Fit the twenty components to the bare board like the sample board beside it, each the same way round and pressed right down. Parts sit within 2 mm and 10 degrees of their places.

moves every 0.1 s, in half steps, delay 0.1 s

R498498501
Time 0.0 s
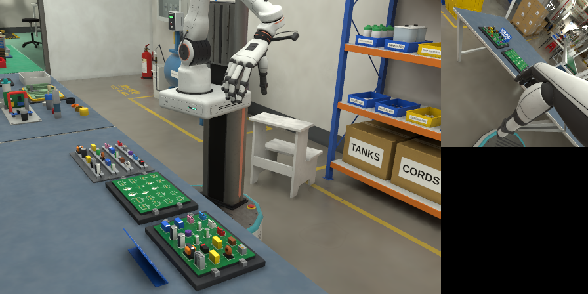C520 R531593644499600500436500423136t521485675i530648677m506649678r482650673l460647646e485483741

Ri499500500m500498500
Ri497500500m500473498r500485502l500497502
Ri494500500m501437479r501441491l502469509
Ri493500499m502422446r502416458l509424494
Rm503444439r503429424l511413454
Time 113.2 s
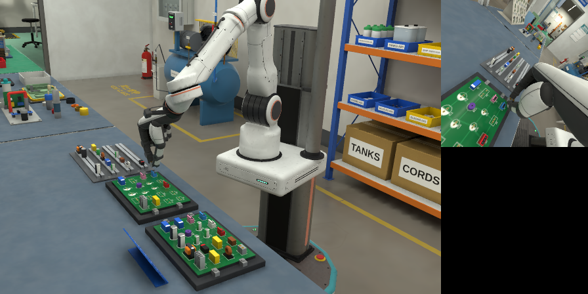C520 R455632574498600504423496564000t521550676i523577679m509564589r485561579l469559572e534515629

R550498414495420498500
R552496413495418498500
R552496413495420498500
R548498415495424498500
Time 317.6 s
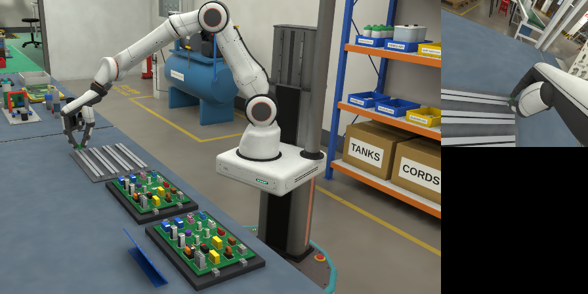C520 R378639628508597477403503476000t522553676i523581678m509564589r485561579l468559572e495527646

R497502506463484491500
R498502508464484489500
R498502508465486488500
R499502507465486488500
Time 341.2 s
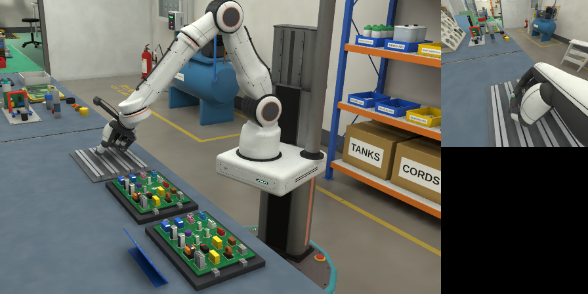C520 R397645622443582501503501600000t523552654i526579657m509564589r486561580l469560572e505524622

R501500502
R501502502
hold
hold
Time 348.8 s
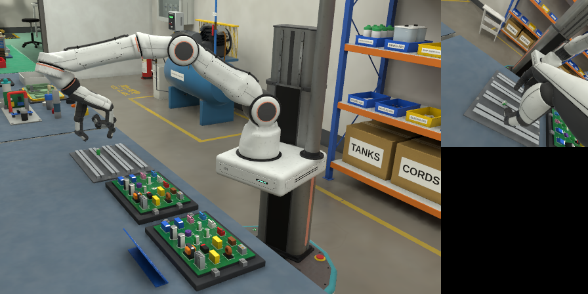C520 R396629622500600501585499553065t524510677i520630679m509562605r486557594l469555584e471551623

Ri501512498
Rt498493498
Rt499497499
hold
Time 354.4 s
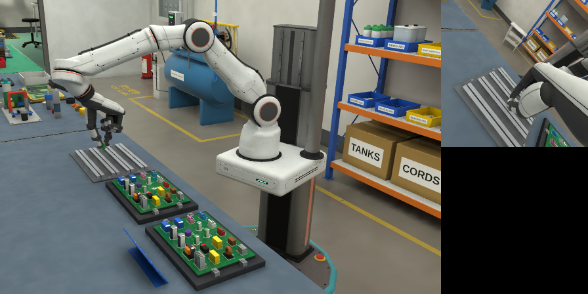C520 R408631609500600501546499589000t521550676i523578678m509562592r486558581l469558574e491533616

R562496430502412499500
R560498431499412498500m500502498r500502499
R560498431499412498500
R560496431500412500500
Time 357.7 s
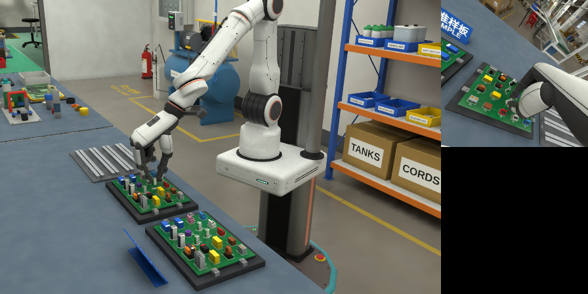C520 R456636552504600502410505456000t521550676i523578678m509564589r486560580l469559572e537514636

R500504500
R501506502
R501508502
hold
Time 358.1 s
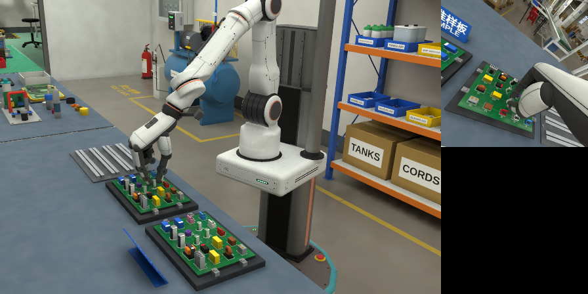C520 R456637552505600502410506457000t522550676i523578678m509564589r486560580l469559572e537514635

hold
hold
R501504502
hold
hold
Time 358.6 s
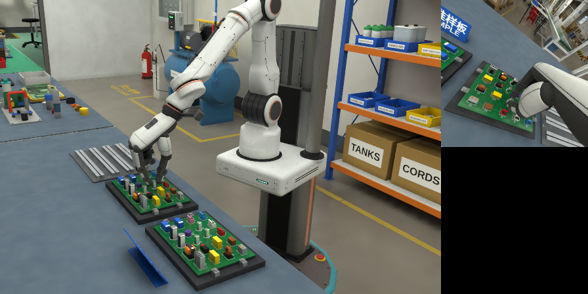C520 R456637552505600502410506457000t522550676i523578678m509564589r486560580l469559572e536514635

hold
R500504504
R501506506
R501510506
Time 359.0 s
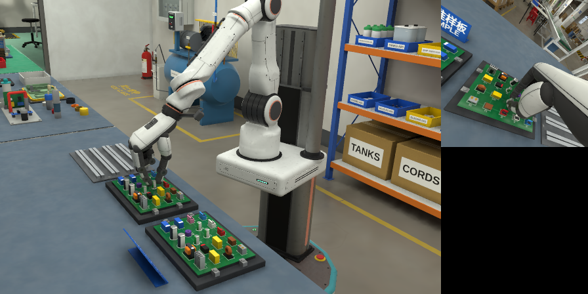C520 R456637552505600502410506457000t523550676i523578678m509564589r486560580l469559572e537514635

R503512505
hold
hold
hold
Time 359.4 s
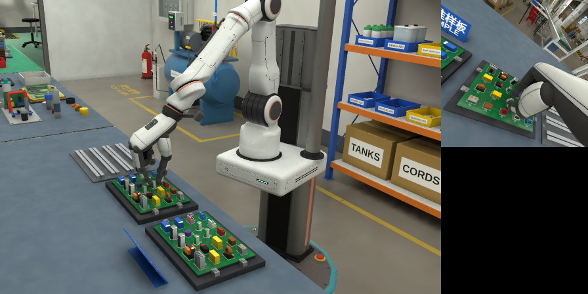C520 R456638552505600502410505457000t523550676i523578678m509564589r486560580l469559572e536514635

R502510503
R502512503
R502514503
R503516505
hold
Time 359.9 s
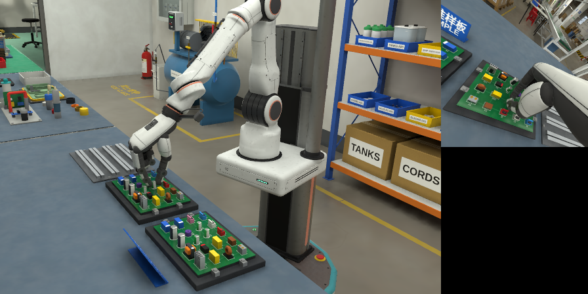C520 R455639552505600502410505457000t523550676i523578678m509564589r486560580l469559572e536514635

hold
hold
R502504503t501509498i502490497
R503498501t500501500i500499500
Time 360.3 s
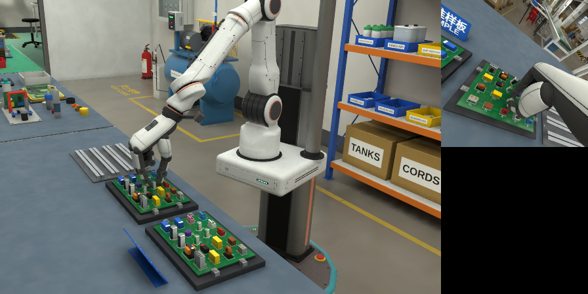C520 R456639552505600502410506457000t523550676i523578678m509564589r486560580l469559572e536514635

R503498501t500499500i500501500
R501498502t500498500i500501500
R501496502499500503500t500498499i500501499
R501490502498500504500t500498499i499502499
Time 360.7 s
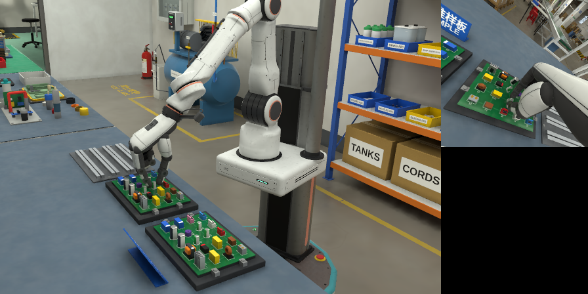C520 R456638553505600502410505457004t523547676i523580679m509564589r486560580l469559572e537514635

R501476502496500505500t499492500i498512499m500498506r500500504l501498505
R502462503498500505500t499487500i498518499m500499506r500498505l500498504
R503456501499500503500t499488501i499515500m500498511r500496506l501497508
R502458499t500494500m500500506r500498508l500499505
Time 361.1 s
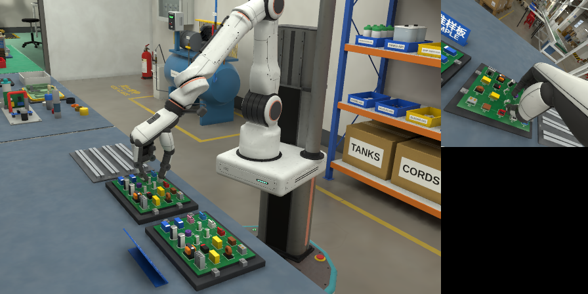C520 R456631553501600500410501457022t522536676i521596677m509562596r486558585l469557577e540514640

R500472500t500499501m499501506
R499484503500500500500t500501500m499500503r500500506l500500502
R499494503m500500503l501500502
Rm500500503l501500502
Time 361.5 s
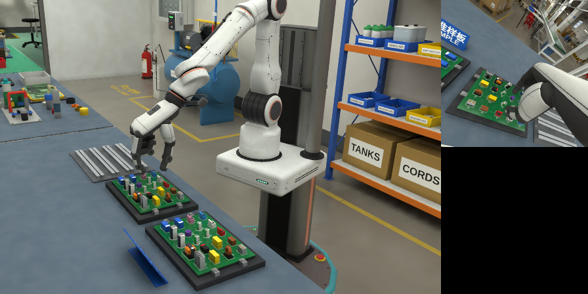C520 R456627553501600500410501457024t522535677i522598678m509562602r486557593l469556582e542514641

Rm500500503r500500501l501500502
Rm500500503l500500502
R500498500
Rt521508500i500512501m500500507r500500502
Rt555533490i502551495m497515545r499500524l501497507
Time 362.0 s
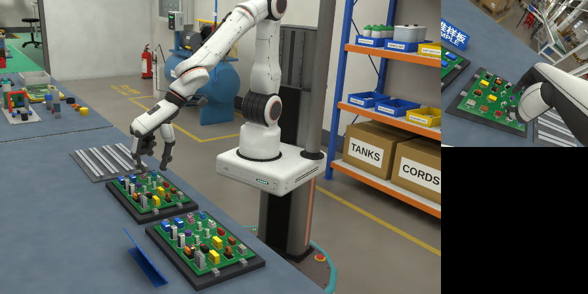C520 R456627552501600500410501457023t522536676i522599678m509562605r486557594l469556584e542514641

Rt570561468i506580479m494576572r494538569l496509541
Rt551581446i512581466m495638542r489611565l482559563
Rt503583437i512551470m500638492r490639522l467607535
Rt482555457i510525480r495608477l476602499
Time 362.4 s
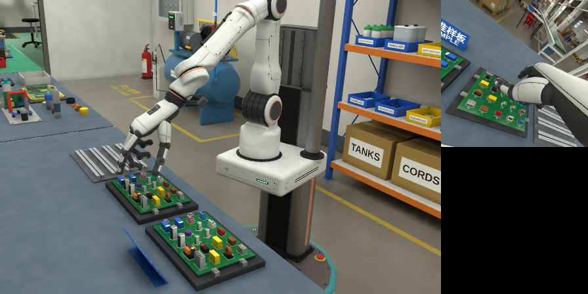C520 R456627552502600500410501457048t601607636i530686654m503667677r478628672l455584643e542514641

Rt487523482i505506494m503516489r501535482l490550484
Rt496500502i497486513m501488509r501504496l498514489
Rt498478515i488445536m499433530r502463521l500493505
Rt484459519i487398537m500375500r505404515l511446517
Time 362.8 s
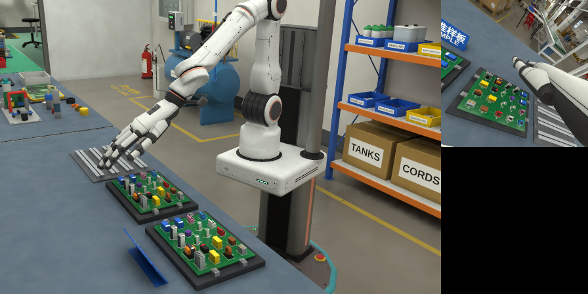C520 R456627552501600500410501457033t583643610i534691651m506702659r476693650l439663630e542514641

Rt467443510i493389519m502374454r509370467l525399490
Rt457440494i499428502m504421432r508403430l525406453
Rt466457489m503476454r505460437l527454440
Rt482479492i500495499m501496485l509493465
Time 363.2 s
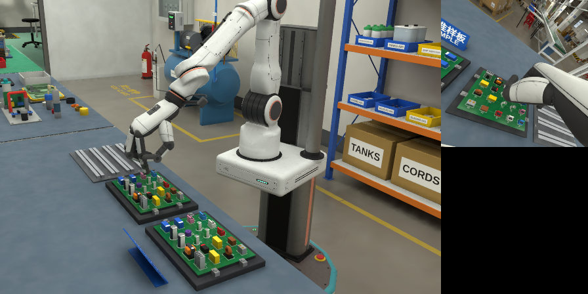C520 R456627553501600500410502457000t545578621i524576679m508564618r486558611l466558608e542514641

Rt491496495i500495499m500499492r500499491l500500489
Rt496498498i500495499r500500494l501500496
R503500501498502501500t498497499l500500497
R506500499498508501500t498497500i501496499
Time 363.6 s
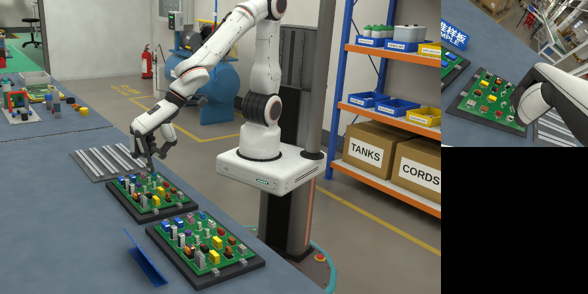C520 R456627552501600500410501457000t531565614i524571678m509562606r486557594l469555586e542514641

R512500493498522504500
R520500486497534506500
R528500484496544509500
R532500479495552512500
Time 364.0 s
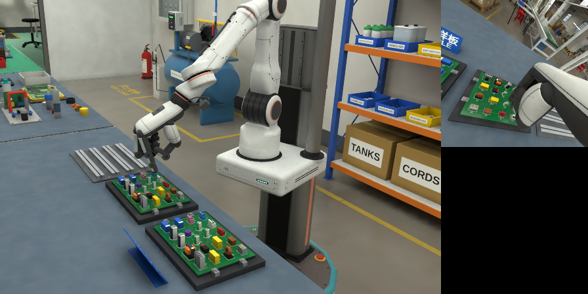C520 R459627550498600498403497475000t530563614i525568677m509562605r486557593l468555584e541514641

R533498477496558514500
R538500474498564513500
R543502471499568514500
R544504468502572515500
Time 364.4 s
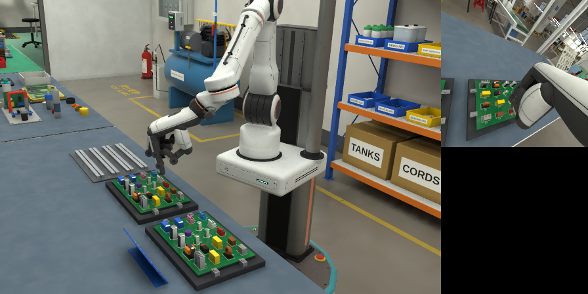C520 R466627545485599498403486520000t530563614i525568677m509562605r486557593l468555584e537515627

R543504466504574516500
R541506467508570514500
R540506468509568511500
R532516475507556508500
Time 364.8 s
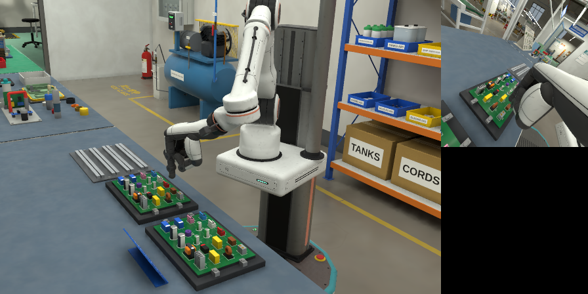C520 R474627539474596511430473566000t530563614i525568677m509562605r486557593l468555584e533524599

R522526483506540506500
R512530493504524502500
R505528497
R501520502501502497500
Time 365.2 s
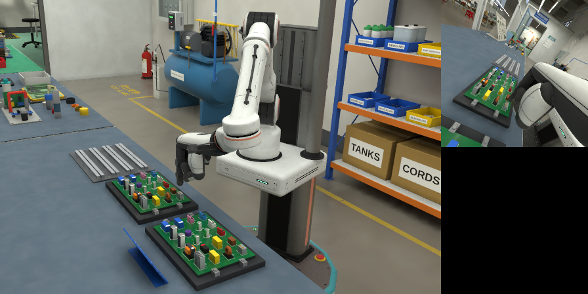C520 R478632536473594521451468581000t530563614i525568677m509562605r486557593l468555584e531532587

R499510503
R499504503
hold
hold
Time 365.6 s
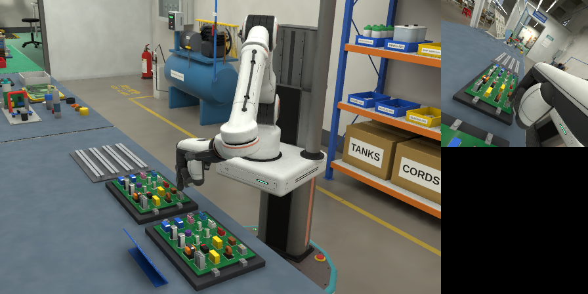C520 R478634536474594522451468581000t530563614i525568677m509562605r486557593l468555584e531533587

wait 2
R499500503
R499502503498500501500
R499506503
R499506503
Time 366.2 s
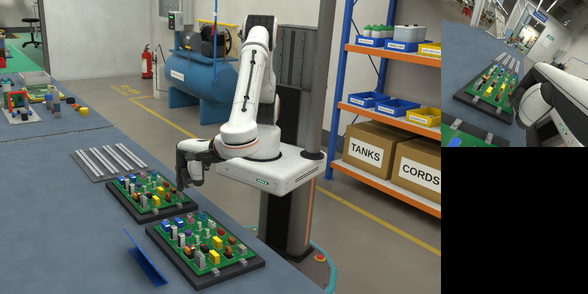C520 R478635536474594521451468581000t530563614i525568677m509562605r486557593l468555584e531533587

R499506503
R499506503
R499508503
R499512503
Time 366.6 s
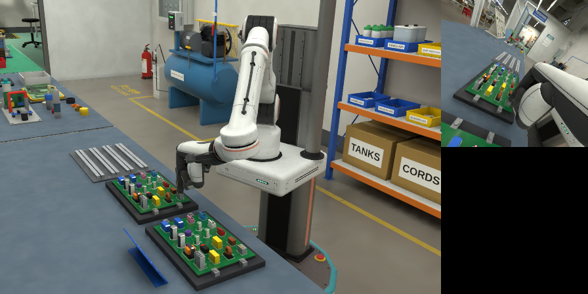C520 R478636536474594521451468581000t530563614i525569677m509562605r486557593l468555584e531533586

R499516503
R501516502i500497499
R500522504
R498524505
